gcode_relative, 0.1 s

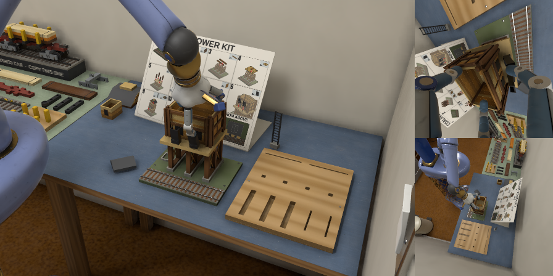R 401 -357 187, 46 8 -88, -59 77 -24, 89, tips 0 -52 147, 47 26 147, -45 26 147. Base. Camera -429 -750 733, 76 33 -56, 41 -91 1

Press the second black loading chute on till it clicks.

G91 G1 X0.6 Y-0.1 Z-0.6 A0.0 B0.0 C0.0 S88.3
M100 (index) -0.3 0.9 -0.6
